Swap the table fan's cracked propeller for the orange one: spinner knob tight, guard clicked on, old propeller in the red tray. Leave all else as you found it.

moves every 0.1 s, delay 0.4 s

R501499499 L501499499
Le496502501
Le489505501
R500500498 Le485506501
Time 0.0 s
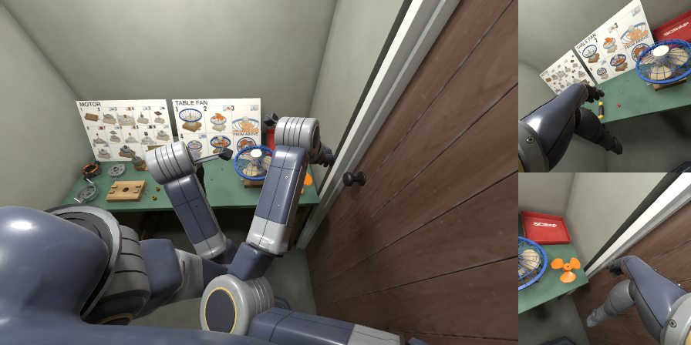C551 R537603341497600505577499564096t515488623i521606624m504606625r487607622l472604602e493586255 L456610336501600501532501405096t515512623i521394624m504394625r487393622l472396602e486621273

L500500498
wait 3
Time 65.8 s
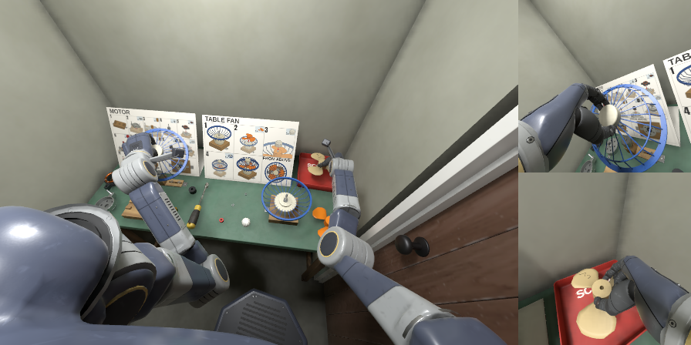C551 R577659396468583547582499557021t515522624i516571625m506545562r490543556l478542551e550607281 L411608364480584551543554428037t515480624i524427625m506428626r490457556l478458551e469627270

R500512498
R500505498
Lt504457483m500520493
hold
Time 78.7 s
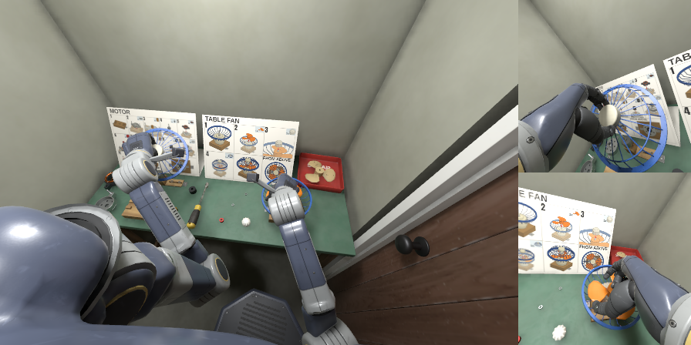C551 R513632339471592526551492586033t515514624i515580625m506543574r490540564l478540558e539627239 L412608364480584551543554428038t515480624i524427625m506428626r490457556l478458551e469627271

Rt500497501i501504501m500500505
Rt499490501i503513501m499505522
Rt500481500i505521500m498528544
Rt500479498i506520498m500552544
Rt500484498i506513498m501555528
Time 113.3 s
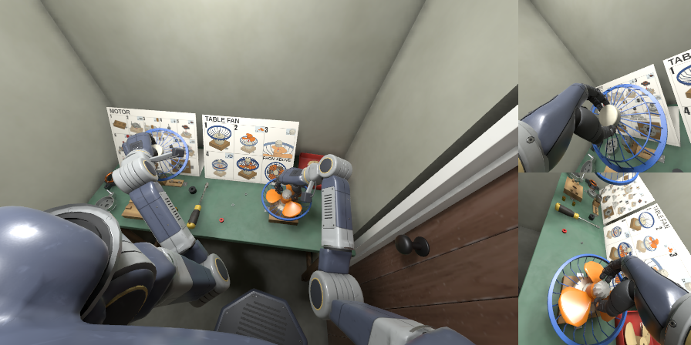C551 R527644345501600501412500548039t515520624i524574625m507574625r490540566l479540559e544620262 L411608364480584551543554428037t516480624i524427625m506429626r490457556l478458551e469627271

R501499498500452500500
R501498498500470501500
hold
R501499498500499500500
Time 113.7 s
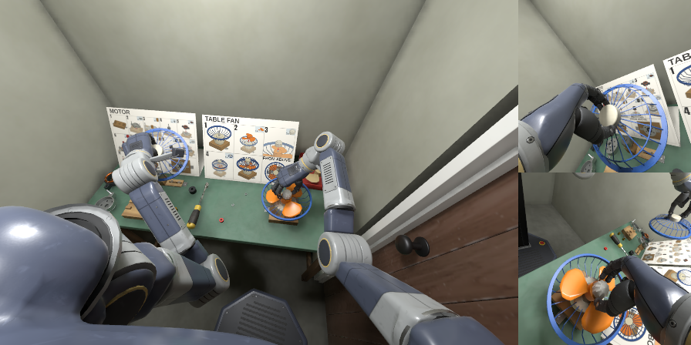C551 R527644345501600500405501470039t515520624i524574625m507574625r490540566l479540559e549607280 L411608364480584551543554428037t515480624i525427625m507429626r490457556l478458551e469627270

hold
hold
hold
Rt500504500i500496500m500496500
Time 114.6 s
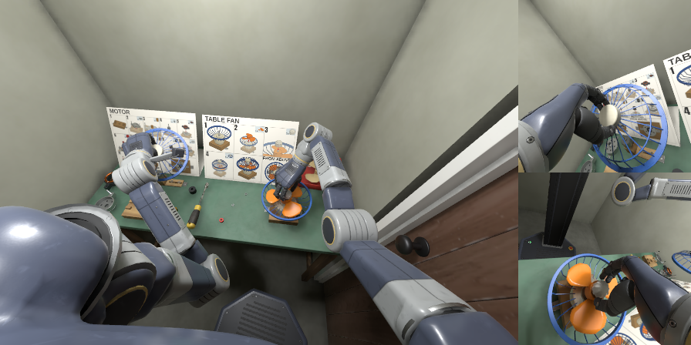C551 R527644345500600500422500438036t515521624i524572625m507572625r490540566l479540559e551596290 L411608364480584550543554428037t515480624i525427625m507429626r490457556l478458551e469627270

Rt502513497i499493498m499493497r500500499l500500499
R501499499500505500500t503529490i498485495m499487494r500500497l500500497
R501500499500523500500t505541483i497479493m499482491
R500500499500543500500t504534487i497483494m499485493r500500497e493534471
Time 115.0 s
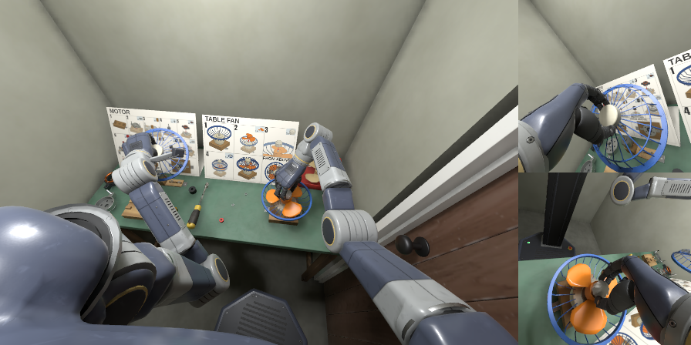C551 R527644345500600500421500439029t515524624i524568626m507568626r490540566l479540559e551596289 L411608364480584551543554428037t515480624i525427625m507429626r490457556l478458551e469627270

R500499498500552500500t504535486i497480494m499483493r500500497l501500498
R500499498501553500500t505539483i497478493m499481492l501501498
R500500499501553500500r500500497l501501498
R500500499500554500500i496480492r500500497l500500498
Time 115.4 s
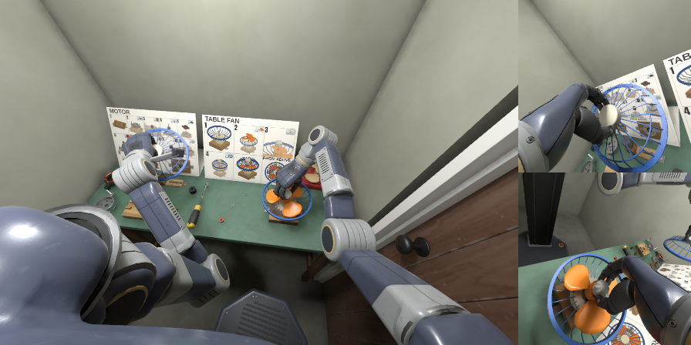C551 R527644345500600500408500461025t515526624i524567625m506566625r490540563l479540557e551601286 L411608364480584550543554428037t515480624i525427625m507429626r490457556l478458551e469627270

R500500499500554500500l500500498
R500500499500553500500i497480492r500501497l500500498
R500500499500553500500e490511468
R500500499500553500500
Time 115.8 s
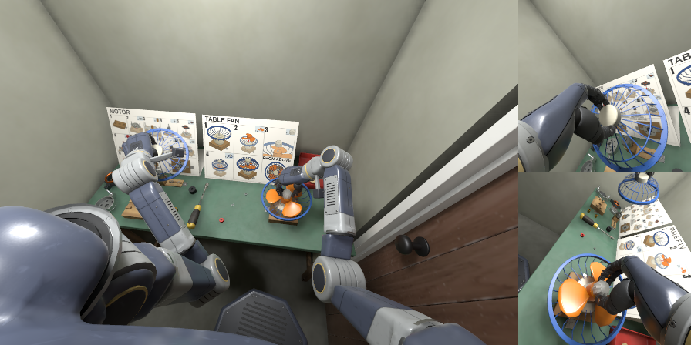C551 R528644345500600500408500540024t514526624i524566625m505565625r490540560l479540554e546616269 L411608364480584551543554428037t515480624i525427625m507429626r490457556l478458551e469627270

R500500499500553500500r499501499l500501499
R500500499500554500500
R500500499500554500500
R500500499500554500500t505539482r500501499l500501499
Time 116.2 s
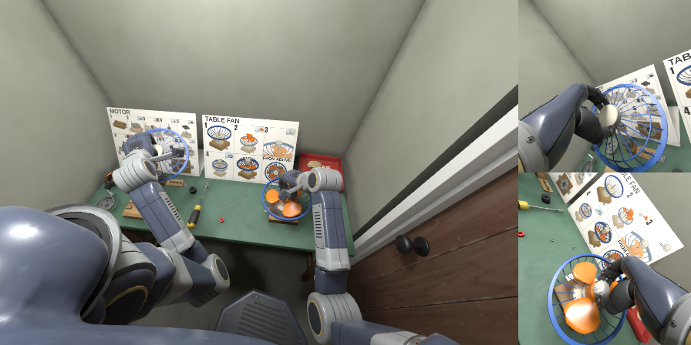C551 R528644345500600500466500594024t514526624i524566625m504565625r491541557l479540552e542624253 L411608364480584551543554428037t515480624i525427625m507429626r490457556l478458551e469627271

R500500498500554500500
R500500498499551500500
R500500499499539499500
R500499498499526499500
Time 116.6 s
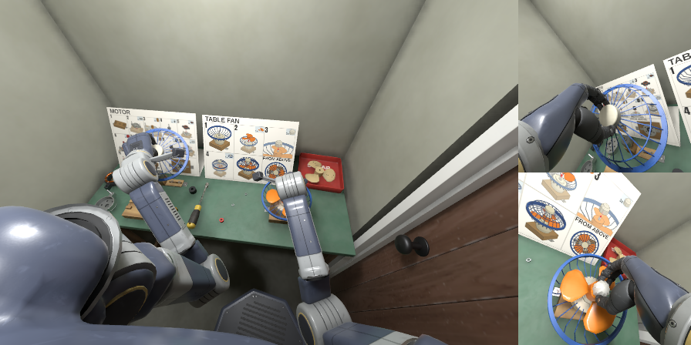C551 R528644345500600500544500590024t514526624i525565625m504565625r490542557l478541551e536623250 L412608364480584551543554428037t515480624i525427625m507429626r490457556l478458551e469627271

R500499498499520500500
R501499498499519501500e488485514
R500499498500518501500
R500499498500518500500
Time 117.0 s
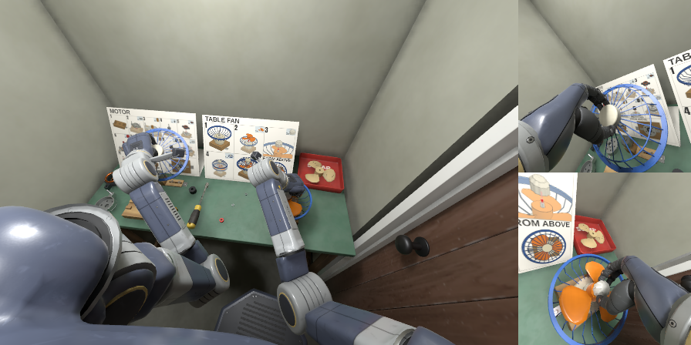C551 R528644345501600501590499544024t513527624i525566625m504566625r490543556l478542551e526616259 L412608364480584550543554428037t515480624i525427625m507429626r490457556l478458551e469627270

R500499498499518500500
R500499498499518500500
R500499498500518500500
R500499497500517500500t510538483i496479492m501480490
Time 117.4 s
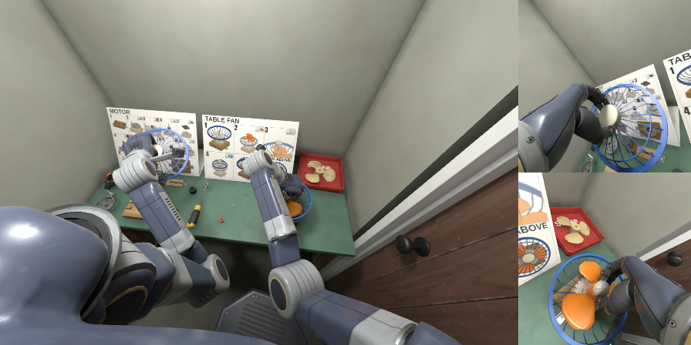C551 R528644345500600501599500517024t513527624i525566625m504566625r490543556l478542551e521610264 L412608364480584550543554428037t515480624i525427625m507429626r490457556l478458551e469627270

R501499497500511501500
hold
hold
R500499498t512538483
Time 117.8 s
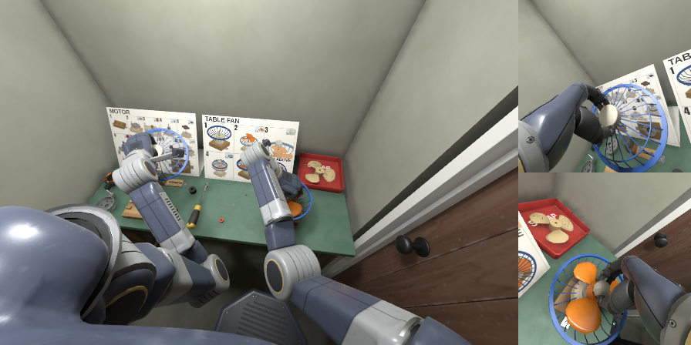C551 R528644345501600501599499490024t510527623i525565625m505567625r490543556l478542551e519603270 L412608364480584550543554428037t515480624i525427625m507429626r490457556l478458551e469627270

hold
Rt513538483
hold
hold
Rt514539482i495478491
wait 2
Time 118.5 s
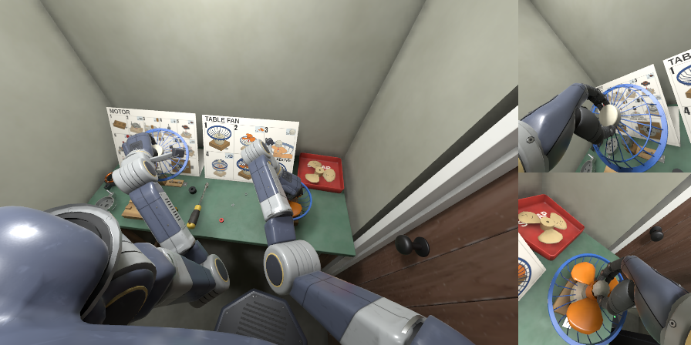C551 R528644345500600500599500484024t511527623i526565625m508567625r490543556l478542551e518601273 L412608364480584550543554428037t515480624i525427625m507429626r490457556l478458551e469627270

R500499499500508500500
R500499499500515500500
R500499499500518500500t514539482
R500499499500518500500
R500499499500518501500
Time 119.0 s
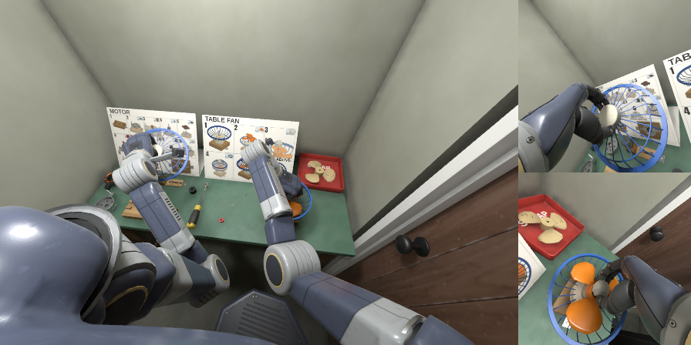C551 R528645345500600500598500482024t512527624i526565625m508567625r490543556l478542551e518601273 L411608364480584551543554428037t515480624i525427625m507429626r490457556l478458551e469627270

R500499499501518501500t516539481i494477491
R500499499501518500500
R500499498500517500500
R500499498500496500500t521539481i495478491m496478489
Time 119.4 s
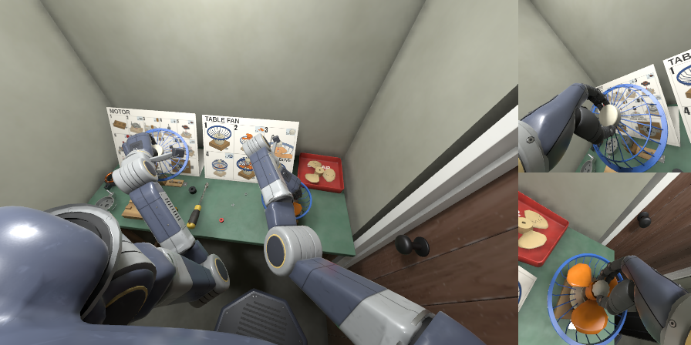C551 R528645345501600500591499458024t512527624i526565625m509567625r490543556l478542551e519594279 L411608364480584551543554428037t515480624i525427625m507429626r490457556l478458551e469627270

hold
hold
R500499498500502501500
hold
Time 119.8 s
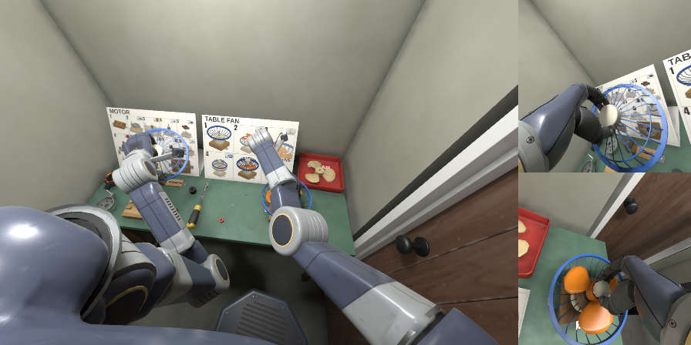C551 R528645345501600500581500441024t507528623i524565625m509568625r490543556l478542551e521587285 L411608364480584550543554428037t515480624i525427625m507429626r490457556l478458551e469627270

R501499498500500500500
hold
Ri498478492m500479491
hold
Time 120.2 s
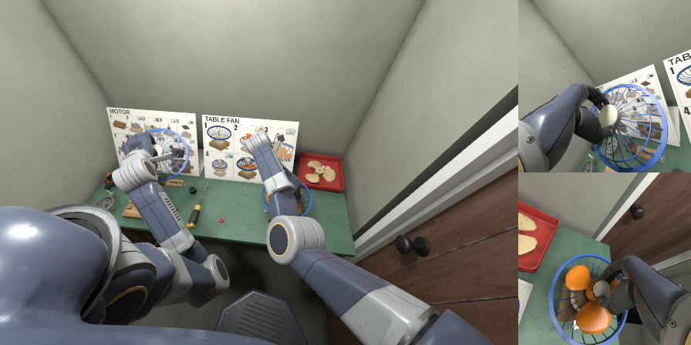C551 R528645345501600500586500449024t509527623i522566625m506567625r490543556l478542551e520590283 L411608364480584551543554428037t515480624i525427625m507429626r490457556l478458551e469627270

R501499499500500500500
hold
hold
Rt519539481i496477491m497478490
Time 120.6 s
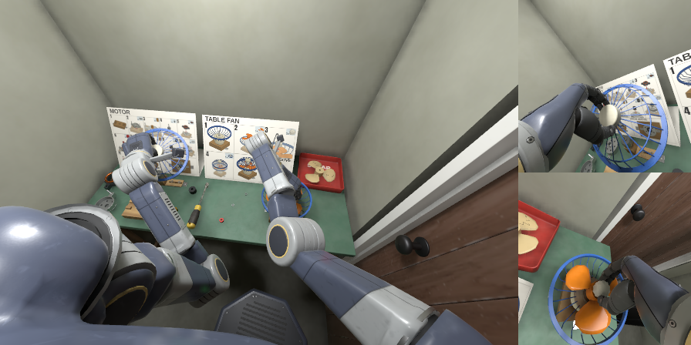C551 R528645345501600500587499450024t510527623i523566625m507567625r490543556l478542551e520591282 L411608364480584551543554428037t515480624i525427625m507429626r490457556l478458551e469627270

Rt516537484i497479492m497480491
R501499499501501501500t509517495i498490497m498491496
R501499499500500501500t501500500i501500500m501500500
R501499499500498501500t500498500i500502500m501502500
R501498499500496501500t501497500i500503500m501503500
R501495498500493500500t501497500i499504500m501503500 Lt506457482i496524492
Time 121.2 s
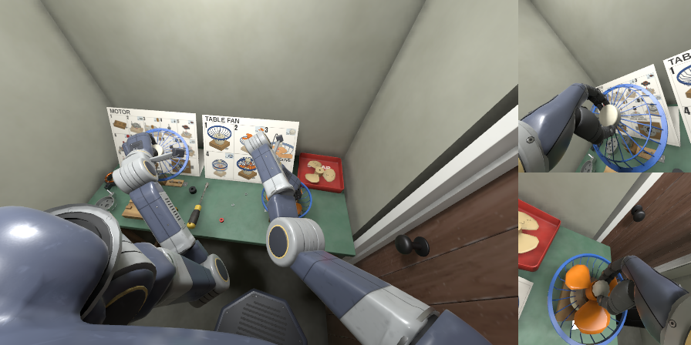C551 R528645345501600500587499451024t511527623i523566625m508567625r490543556l478542551e520591282 L412608364480584551543554428037t515480624i525427625m507429626r490457556l478458551e469627270

R501491498500490500500t503490500i499509500m500509500r500498502l500499501
R501486498500487500500t503487501i499512500m499513500r500498506l501498505
R502483498500485500500t503490501i500510500m498509500r500500505l500498504
R504481500501483500500r500499504l501498506
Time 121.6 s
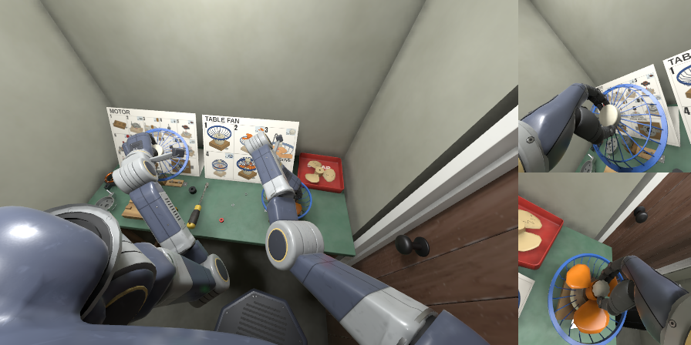C551 R528644345499600500589500455030t510524624i525569625m508570625r490543556l478542551e519593281 L412608364480584551543554428037t515480624i525427625m507429626r490457556l478458551e469627270

R506481501501482500500t501499500r500500502
R509483502500482499500t501500500r500500502l501499504 L510499497499502500500
R510486503501482499500r500500502l500500502 L522500495497506501500
R512488503501482499500r500500502 L535501493495509501500t503457482i497524493
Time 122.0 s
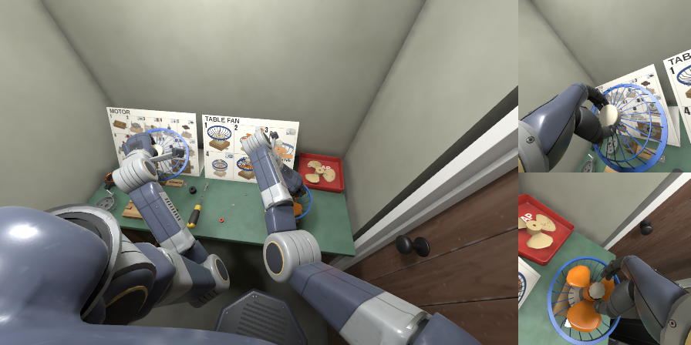C551 R528639345500600500596500473053t513513624i524580626m508582625r490541561l479540555e518597276 L412608364480584551543554428038t516480624i523427625m506429626r490457556l478458551e469627270

R513489503501482499500r500500502 L545501491493512501500
R515490504501482499500r500500502 L550501491492514501500
R516490505502482498500 L552502491491514501500
R517490506502482498500 L552503491491514501500
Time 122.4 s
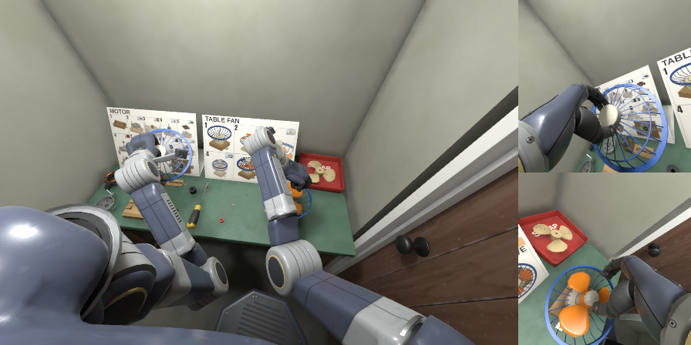C551 R531631346500600501600500500055t514512624i524582626m507582625r490541563l479539559e520603272 L416608363481585549540553425038t517480624i523426625m506429626r490457556l478458551e468627268

R518491506501482499500 L552502491492514501500
R521492507503483498500 L552502491492514501500
R524492508506484496500 L552502490491514501500e516497508
R527493509508484495500 L553502490491514500500
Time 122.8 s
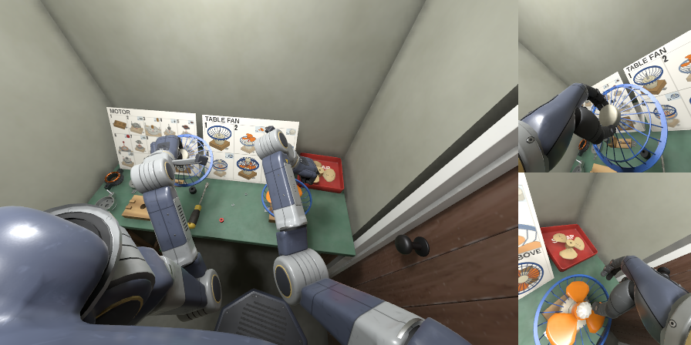C551 R537627349502600503596498528055t515512624i524582626m507582625r490541566l479539559e524608269 L437609360489590542523544413038t516480624i522426625m506429626r490457556l478458551e466628263

R528494510508484494500 L553502491491514500500
R529495510508485494500e514511489 L552502491492514501500t502457482i499523493m500520492
R530495510508485495500 L552502491492514501500
R530495510508485495500 L552502491491514501500
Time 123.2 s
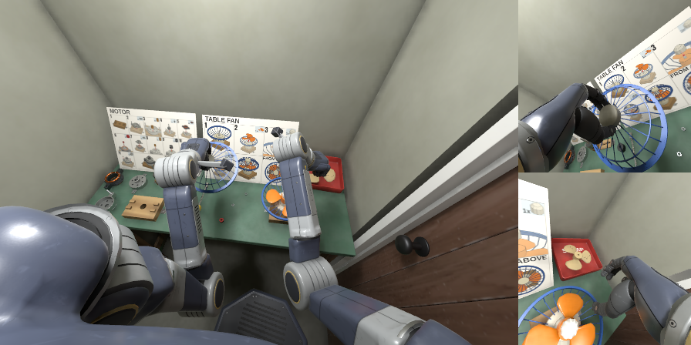C551 R546623353504600508585492552055t515512624i524582626m507582625r490540566l479539559e530613267 L460611356495595532503532405038t516480624i522426625m506429626r490457556l478458551e469628264

R530496510508484494500 L551502491491514501500
R530496510508484494500 L552502491492514501500e524490508
R530496510509485495500 L552503492492514500500e524489507
R529496510509485495500 L547505492492513500500t507458483i497523493
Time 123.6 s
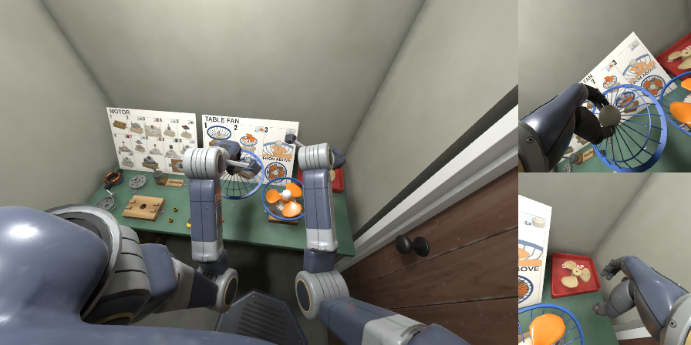C551 R559621359509597521569479569055t515512624i524582626m507582625r490540566l479539559e537618262 L483612352499598520482519404037t514480624i524427625m506428626r490457556l478458551e476626267

R528496510508485495500 L538508493494511501500
R523496508506488496500 L529511494496507500500
R516497505505492497500 L523514495
R508498502503495498500 L517517496
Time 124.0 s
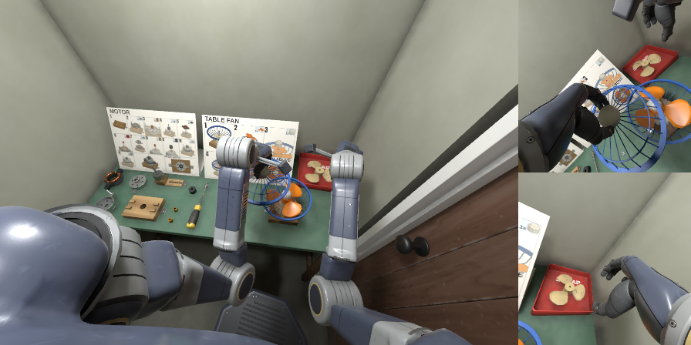C551 R572619364511593535549465580055t515512624i524582626m507582625r490540566l479539559e544621259 L506614348500600507461506408037t512480624i524427625m507428626r490457556l478458551e486621271

R502499500 L514519496
L513519496
L511518497
L507512498
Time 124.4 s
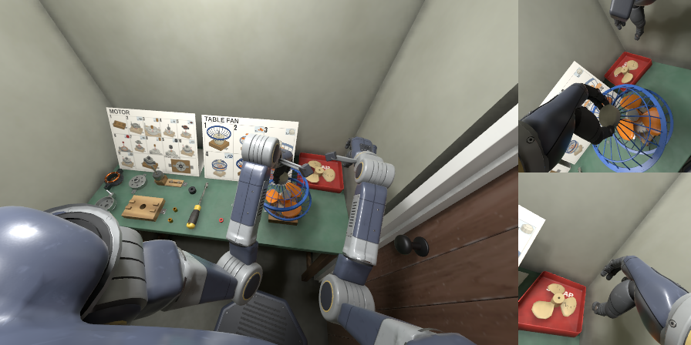C551 R582618369509589545531455583055t515512624i524582626m507582625r490540566l479539559e549622259 L520619346500600500451500413037t513480624i524427625m507428626r490457556l478458551e488620271

L503504499t507457483
hold
L499499499500501500500
hold
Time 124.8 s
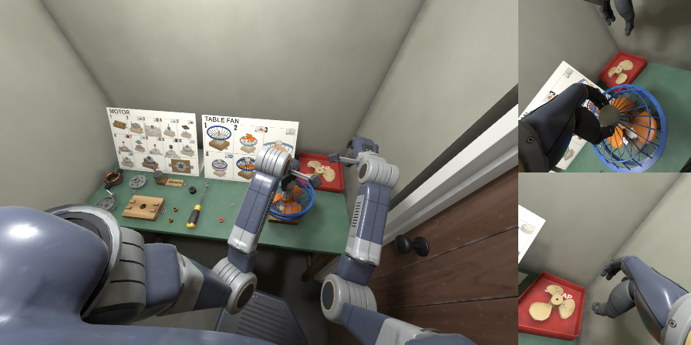C551 R583618369509588546530454584055t515512624i524582626m507582625r490540566l479539559e550622259 L527628345500600500452500413037t513480624i524427625m507428626r490457556l478458551e485622267

hold
hold
hold
hold
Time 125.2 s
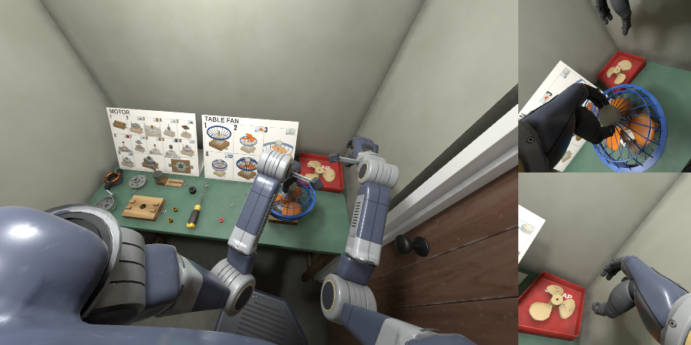C551 R583618369509588546530454583055t515512624i524582626m507582625r490540566l479539559e550622259 L528629345500600500451500413037t514480624i524427625m507428626r490457556l478458551e484623267

R498499499 L498499499
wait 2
L499499499
Lt507457483
L499501499
L499509500
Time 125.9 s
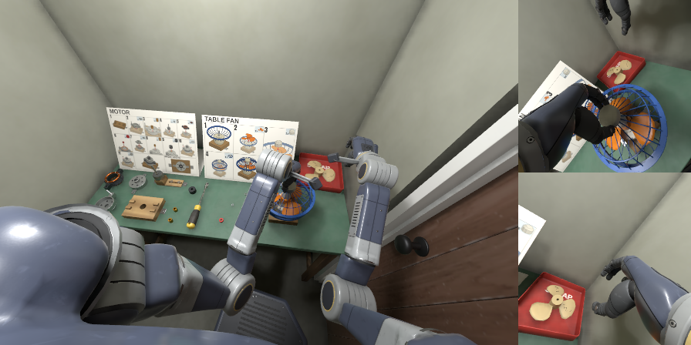C551 R582618369509588546530454583055t515512624i524582626m507582625r490540566l479539559e550622259 L527629345500600500451500413037t514480624i524427625m507428626r490457556l478458551e484623267

L499515500
L499513499
L499509499
L499509499
L500510499
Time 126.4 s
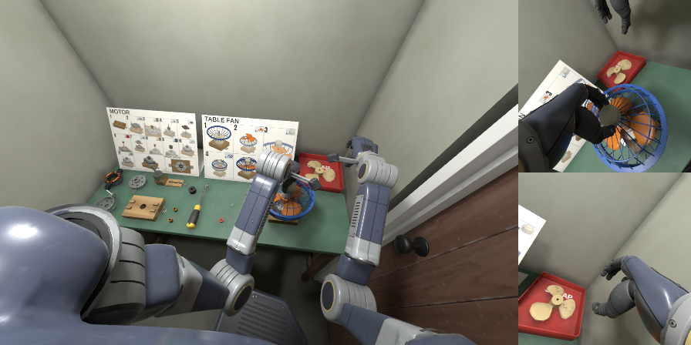C551 R582618369509588546530454584055t515512624i524582626m507582625r490540566l479539559e550622259 L527631345500600500451500413038t516480624i524426625m507428626r490457556l478458551e483623267

L500511498
L500514498
L500514498t504457483i498522494m499521492
hold
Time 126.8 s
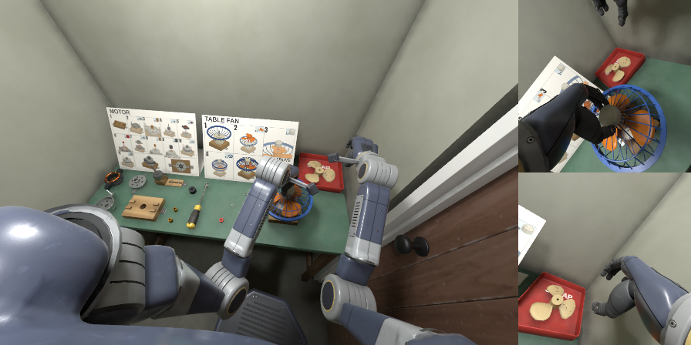C551 R582618369509588546530454584055t515512624i524582626m507582625r490540566l479539559e550622259 L527635345500600501451501413038t516480624i524427625m507428625r490457556l478458551e480624265

hold
hold
L500508498
L500503498
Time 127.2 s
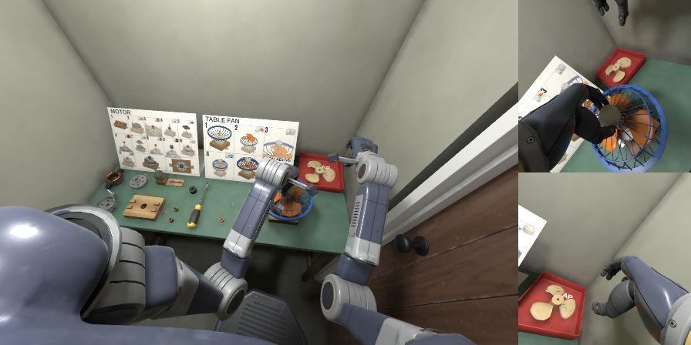C551 R583618370509588546530454583055t515512624i524582626m507582625r490540566l479539559e551622260 L527636347501600502451502413038t515480624i524427625m507428625r490457556l478458551e480625266

L500501498
L500499497
L500498497
hold
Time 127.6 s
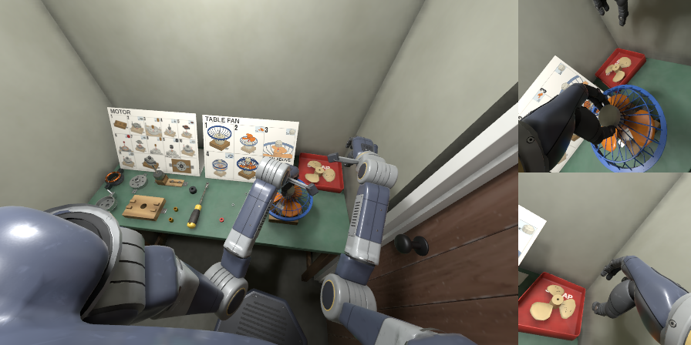C551 R583618370509588546530454583055t515512624i524582626m507582625r490540566l479539559e551622260 L527636346501600501451501413037t515480624i525427625m506428625r490457556l478458551e481625266

L500498498
hold
hold
L500499498500500500500t502477494i498511497m500511496
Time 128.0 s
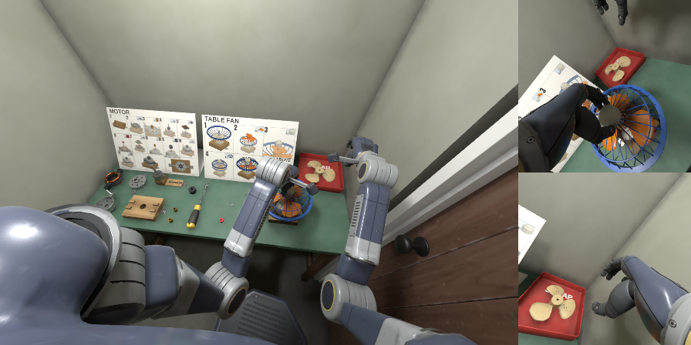C551 R582618369509588546530454584055t515512624i524582626m507582625r490540566l479539559e550622259 L527636345500600500451500413037t515480624i525427625m506428625r490457556l478458551e480624265

L500499498500499500500t501500500i500501500m500501500
Lt500501500i500499500m500499500
Lt500503500i500498500m500498500
Lt500503500i500497500m500497500
L500497498t500508500i500493500m500493500r500501502l500501501e505498499
L499486499t500513500i499485500m500483499r500503503l501503503
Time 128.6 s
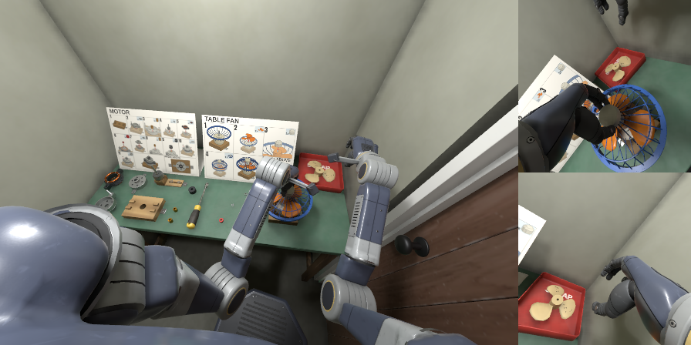C551 R582617369509588546530454584055t515512624i524582626m507582625r490540566l479539559e550622259 L527636345500600500452500412039t515481624i525426625m506427626r490457556l478458551e480624265

L497475500501500500500t500512500i499488500m500485499r500502506l500501504
L487470502504498498500t500507500i499494500m500492500r500501504l500501503
L475470504507495496500r500500503l501501506
L463475507510492495500r500500502
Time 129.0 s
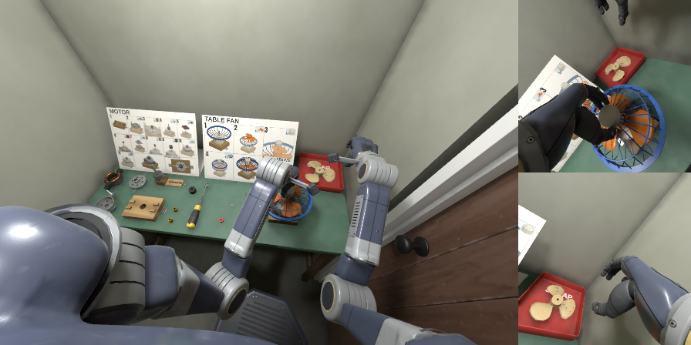C551 R582618369509588546530454584055t515512624i524582626m507582625r490540566l479539559e550622259 L527635345500600500452500412048t515485624i525422625m506423626r490457556l478458551e481624265

L456480509513491495500i499500500m500501500r500500502
L455486509514490494500t500499500r500500502
L456489509514490493500r500500502
L457492509514490494500r500500502
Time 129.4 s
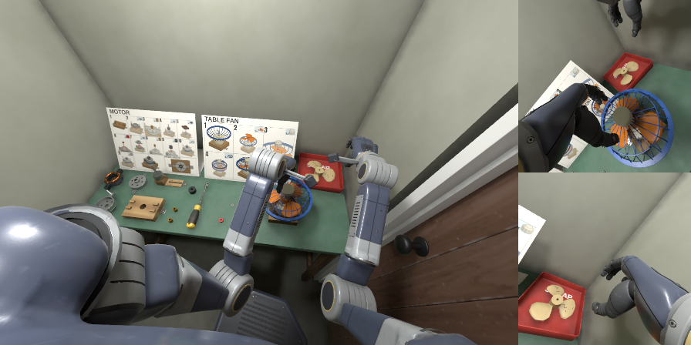C551 R582618369509588546530454584055t515512624i524582626m507582625r490540566l479539559e550622259 L521623346503600506455507411071t515496624i524411626m506410626r490460562l478460556e483623266

L457493509513490494500
L457494508513490494500r500500501
L460494508513491494500
L468495506510493495500
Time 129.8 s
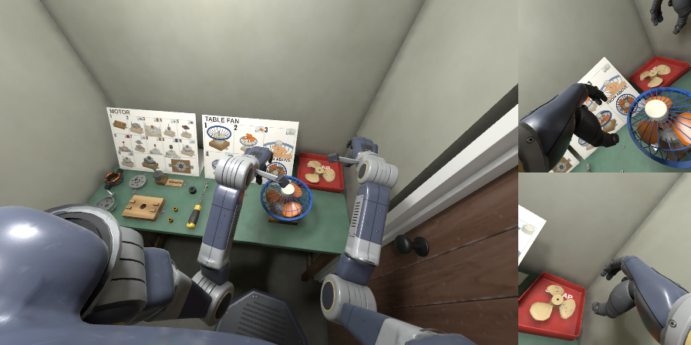C551 R582618369509588546530454584055t515512624i524582626m507582625r490540566l479539559e550622259 L503616352510596527470529409070t515496624i523411626m506410626r490460564l479461559e470628261

L478497504507494497500
L489499502504497499500
L497500500
hold
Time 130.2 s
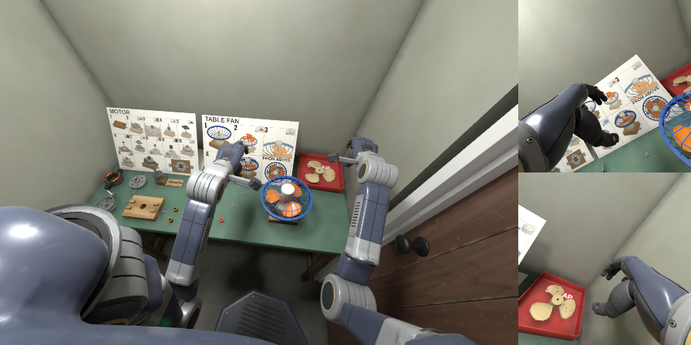C551 R582618369509588546530454584055t515512624i524582626m507582625r490540566l479539559e550622259 L485613356513587547487548413070t515496624i523411626m506410626r490460566l479461559e452629252

hold
hold
hold
hold
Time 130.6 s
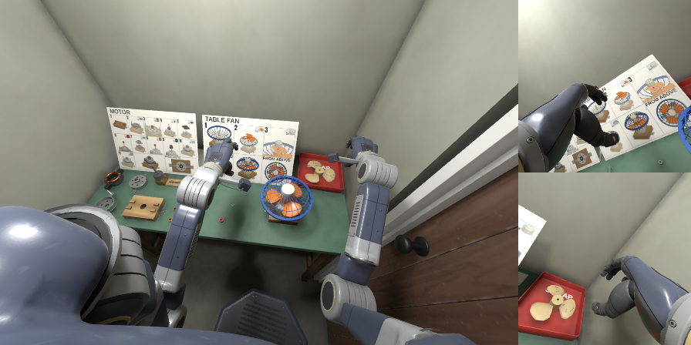C551 R582618369509588546530454584055t515512624i524582626m507582625r490540566l479539559e551622259 L478612358513584553493554416070t515496624i523411626m506410626r490460566l479461559e446628249

R500500499
hold
hold
hold
